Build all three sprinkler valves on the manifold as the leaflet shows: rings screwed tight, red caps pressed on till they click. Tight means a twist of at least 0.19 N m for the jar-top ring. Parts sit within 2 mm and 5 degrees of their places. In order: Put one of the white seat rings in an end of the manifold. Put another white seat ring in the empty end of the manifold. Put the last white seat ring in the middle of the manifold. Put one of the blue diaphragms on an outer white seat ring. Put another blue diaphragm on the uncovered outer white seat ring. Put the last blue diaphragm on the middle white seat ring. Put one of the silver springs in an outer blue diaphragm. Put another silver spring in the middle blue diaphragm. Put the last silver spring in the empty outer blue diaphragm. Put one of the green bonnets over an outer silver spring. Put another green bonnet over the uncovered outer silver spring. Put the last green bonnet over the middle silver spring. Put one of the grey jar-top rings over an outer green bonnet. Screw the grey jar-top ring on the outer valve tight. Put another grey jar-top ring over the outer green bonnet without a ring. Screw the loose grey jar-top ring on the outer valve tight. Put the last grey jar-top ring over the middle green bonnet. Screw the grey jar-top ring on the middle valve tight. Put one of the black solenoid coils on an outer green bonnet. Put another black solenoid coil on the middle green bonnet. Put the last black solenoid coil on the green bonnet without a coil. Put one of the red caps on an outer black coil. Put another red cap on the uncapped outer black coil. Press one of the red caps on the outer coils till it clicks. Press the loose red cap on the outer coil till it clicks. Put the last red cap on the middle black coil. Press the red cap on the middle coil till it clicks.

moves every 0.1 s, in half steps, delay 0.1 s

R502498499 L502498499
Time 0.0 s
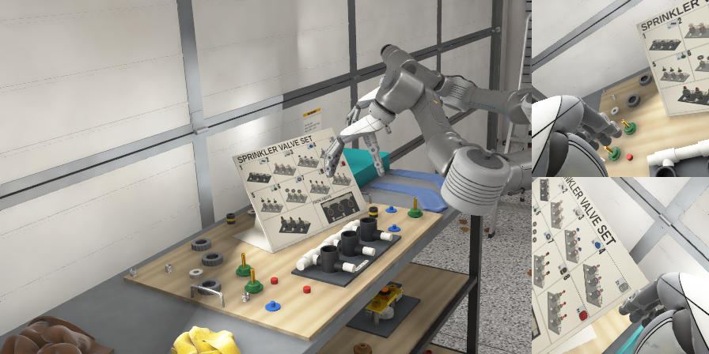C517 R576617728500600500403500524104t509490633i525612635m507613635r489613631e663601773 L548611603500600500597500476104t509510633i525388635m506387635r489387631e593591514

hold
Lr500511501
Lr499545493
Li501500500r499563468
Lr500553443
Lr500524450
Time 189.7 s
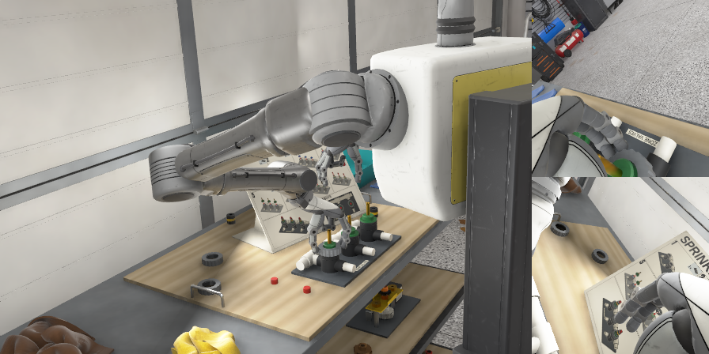C517 R545634656500600500400500503076t511505634i526597636m507597636r489543571e657576643 L530662607500600500409500459060t512488634i526411635m507411635r489457571e449585538

hold
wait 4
Lt501496500i500504500m500504500
L502498496500504500500t501495500i500505500m500505500
L502498496500514500500t501495500i500505500m500505500
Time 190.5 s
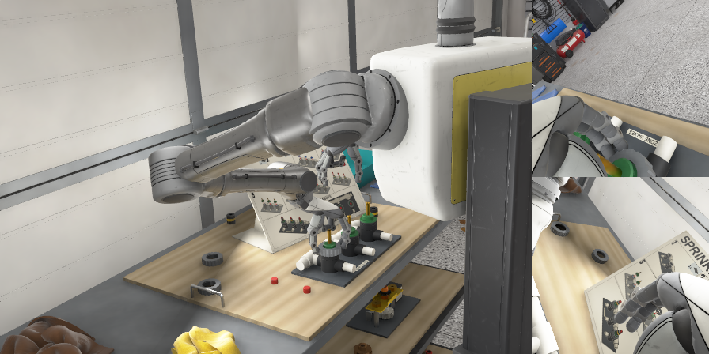C517 R545634656500600500400500503076t511505634i526597636m507597636r489543571e657576643 L530662607500600500409500459060t512488634i526411635m507411635r489457571e449586537

L501498498500526500500t500497500i500501500m500502500
L499500497499546502500t501489499i499504500m500505499r500500498
L499500497499568502500t501481498i499508499m500508498r500500497
L501498498499588502500t501480497i499510499m500511497r500500497
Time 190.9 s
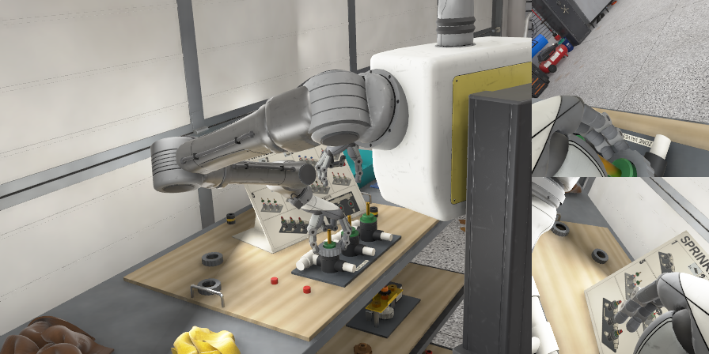C517 R545634656500600500400500503076t511505634i526597636m507597636r489543571e657576643 L530662607500600500403500477055t513485634i526414636m506414636r489457571e450580543

L503498497498602499500t501480496i500512498m500512497r500500497
L503496497498610499500t501480496r500500497
L502496494497608501500t501480497r500500497
L501496494498594504500t501479497m502510498r500499497
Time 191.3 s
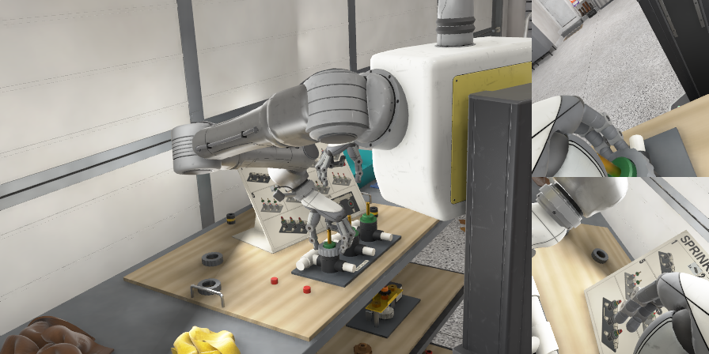C517 R545634657500600500400500503076t511505634i526597636m507597636r489543571e657576643 L530662608501600501410500544052t513484634i526415635m505416635r489457567e460578557

L501496494499574502500t501479497i499511499m502509498r500499497
L501498494499552502500t501478496r500499497
L496498494498534504500t500478496m501507498r500499497e530492526
L496498494498520504500t500479496
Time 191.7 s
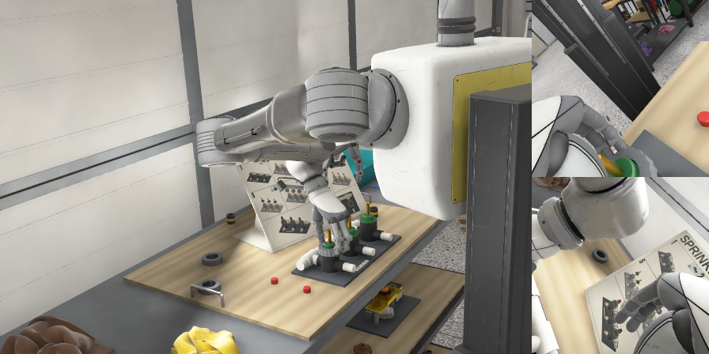C517 R545634657500600500400500503076t511505634i526597636m507597636r489543571e657576643 L531662608501600501445500583052t513484634i525415635m506417635r489455563e471578567

Lt500479496m501508498r500499499
Lt500479496r500499499
Lt500479496r500499499
Lt500484498i500508499m501506499
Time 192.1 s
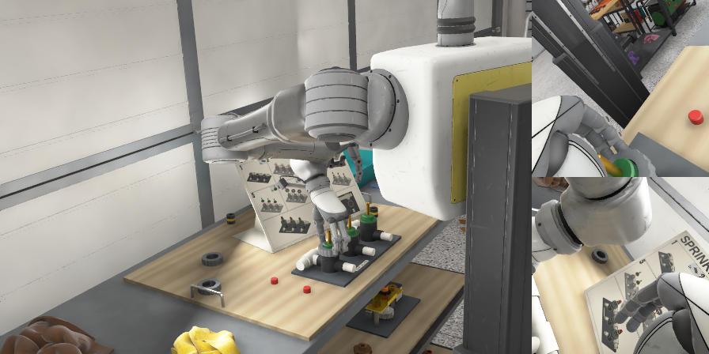C517 R545634656500600500400500503076t511505634i526597636m507597636r489543571e657576643 L530662607501600500451501587052t513484634i525415635m506417635r489454561e473577569

Lt500494500i500503500m500502500
L498498495502502501500t500501500i500499500m500499500r500501501
hold
Li500499500m500499500
L501496498500502500500t500500499i500499500m500499500
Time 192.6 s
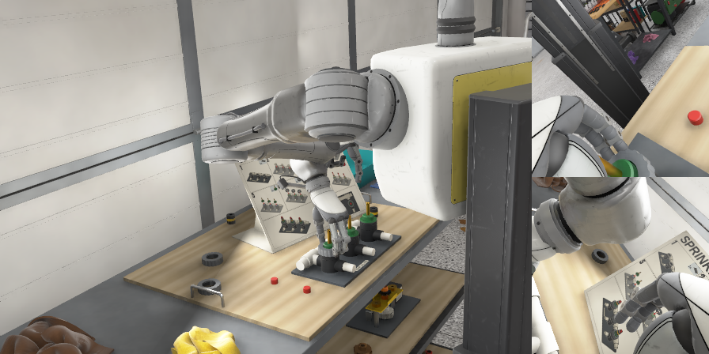C517 R545634656500600500400500503076t511505634i526597636m507597636r489543571e657576643 L530662607500600500451500587056t512487634i525414636m505415635r489454561e472577568

L501492498500502500500t500502500i500497500m500497500
L499476497t499505500i500494500m500492500r500501503
L499460497t499508500i501491500m501490500r500501506
L499442497t499507500i501492500m501491500r500501506
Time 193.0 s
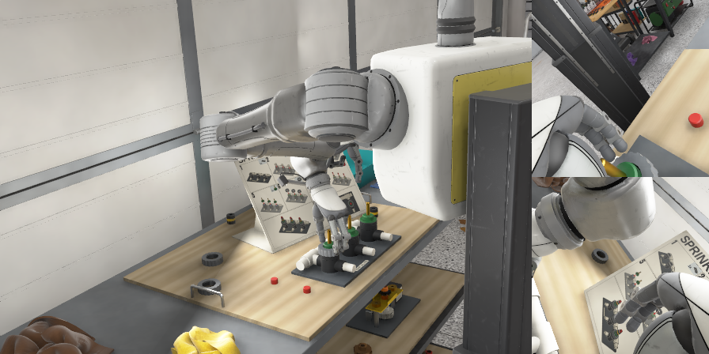C517 R545634656500600500400500503076t511505634i526597636m507597636r489543571e657576643 L530659607500600500452500588065t512490634i525409636m505410635r489455563e472576569

L500434496r500501506
L497442497r500501504e491464505
L494460499498496499500r500500503
L475478507498490499500r500500502
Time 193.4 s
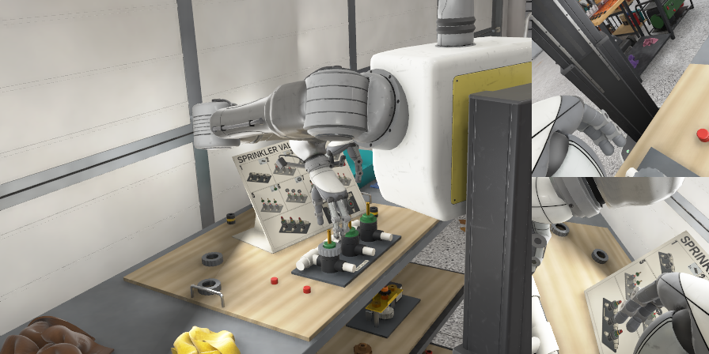C517 R545634656500600500400500503076t511505634i526597636m507597636r489543571e657576643 L530647607500600501452500588077t511496634i525403636m506403635r489457570e469569569

L453488513500482500500
L429492520500470500500
L411494525500460500500
L401496529500452500500e461494464
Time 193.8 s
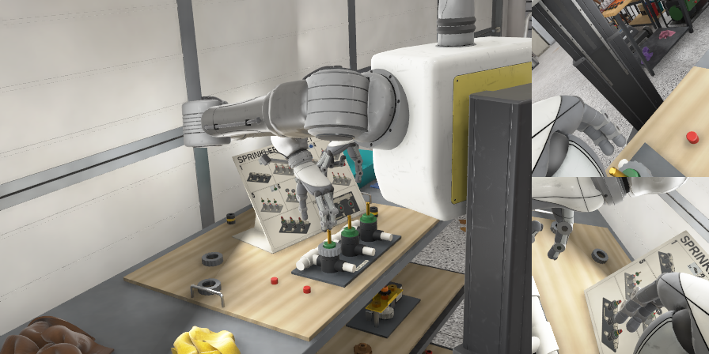C517 R545634656500600500400500503076t511505634i526597636m507597636r489543571e657576643 L522645610500600500441500581077t511496634i526403636m506403635r489457571e464567565

R498498495 L398500530500448500500e465496465
R489500489 L398502530500446500500e467498464
R477502482 L401504529502446501500
R455508468500502500500 L401506529502444501500
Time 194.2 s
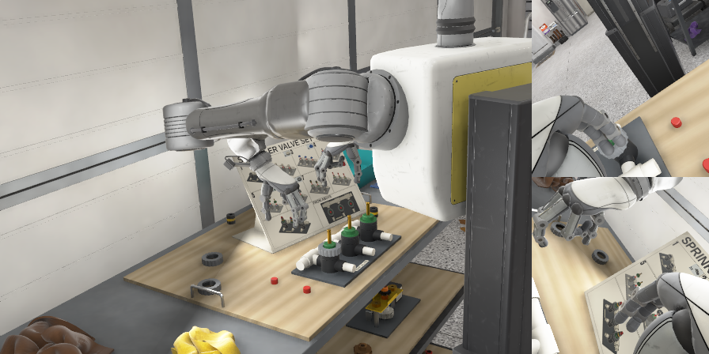C517 R543634655500600500400500503076t511505634i526597636m507597636r489543571e656577643 L498645618501600499413501550077t511496634i526403636m506403635r489457571e456565557

R436514456503504499500 L401510529502444501500
R422522443503504499500 L403516528502444501500
R414526437500504500500 L405518529502446501500e495510491
R410528436499504502500 L410522527502448501500
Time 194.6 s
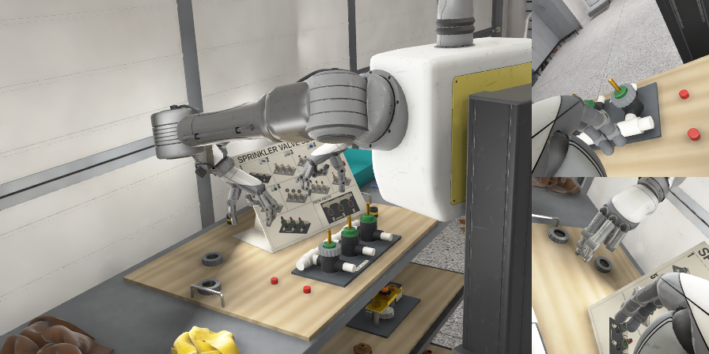C517 R530638646501600500400500506076t511505634i526597636m507597636r489543571e645584643 L478648625501600500401501511077t511496634i526403636m506403635r489457571e451567550

R412530436502504501500 L415526527501450503500
R413530435502506501500 L425530523501456503500
R412530436 L435532520502462501500
R412532436501506503500 L447536517502468501500
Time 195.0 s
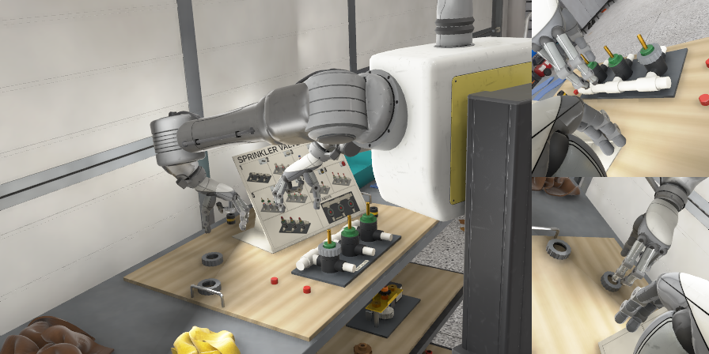C517 R511644633501600500400501509076t511505634i526598636m507597636r489543571e626595640 L460654630501600499403501477077t511496634i526403636m506403635r489457571e451570549

R412530436501506503500 L457540514501472503500
R412532436502506501500 L472542510501476503500
R414532437502504501500e406524456 L481542505501480503500
R414530437501504503500e407518452 L490538502501484503500
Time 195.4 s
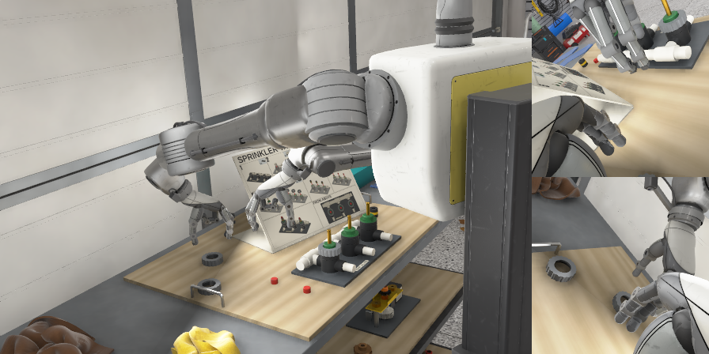C517 R492651620501600500401501513076t511505634i526598636m507597636r489543571e607603632 L451662633501600500409501458077t511496634i526403636m506403635r489457571e455576552

R413530439501506503500 L500528500501488503500
R413532439 L505514498
R414534437502506501500
R415532440501506503500
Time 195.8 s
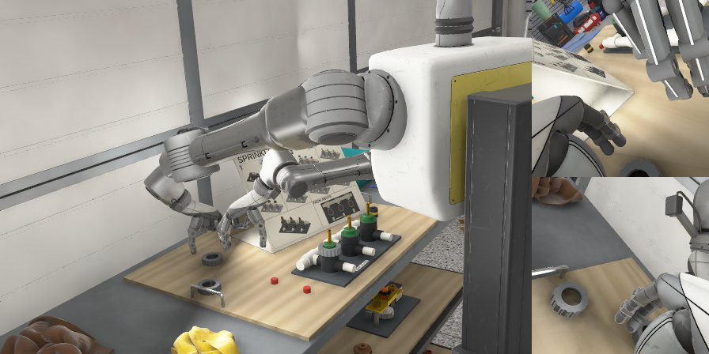C517 R473658608501600500401501516076t511505634i526598636m507597636r489543571e588607621 L449668634500600500412500452077t511496634i526403636m506403635r489457571e457580552

R418532441e415496429 L505496498500500500500
R429530448501504503500e423478446
R442526458e432466460
R462518473e449470472
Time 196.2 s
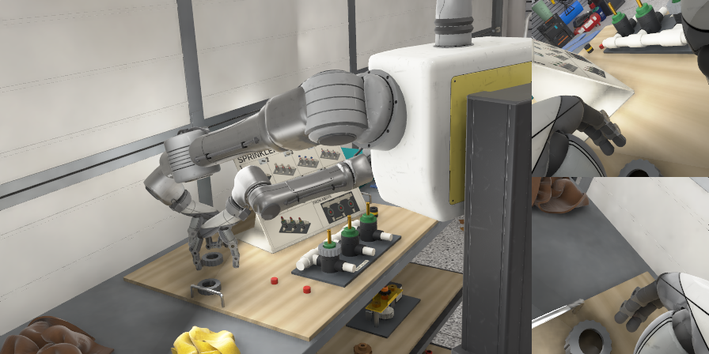C517 R456665596501600500402501520076t511505634i526598636m507597636r489543571e570606607 L449668634500600500412500452077t511496634i526403636m506403635r489457571e457580553

R477512484e467480480
hold
R501500498
hold
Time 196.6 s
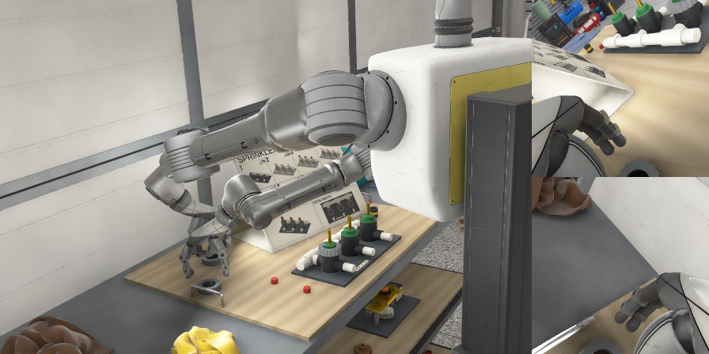C517 R451668593500600500402500520076t511505634i526598636m507597636r489543571e563601603 L450668634500600500412500452077t511496634i526403636m506403635r489457571e457580553

hold
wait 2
R504498502 L508494497
hold
L505494498
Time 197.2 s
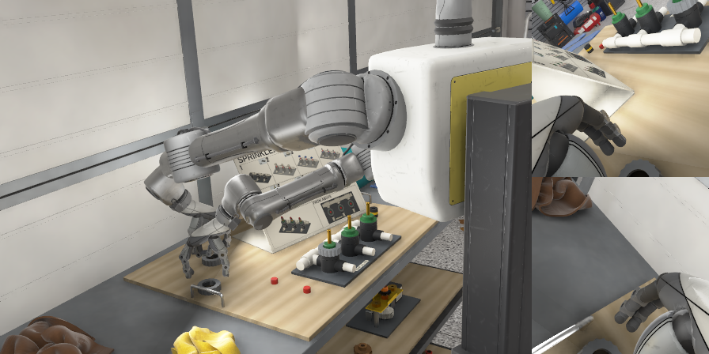C517 R451668593500600500402500520076t511505634i526598636m507597636r489543571e563602603 L450668634500600500412500452077t511496634i526403636m506403635r489457571e457580552

hold
hold
hold
hold
L506496496e511522500
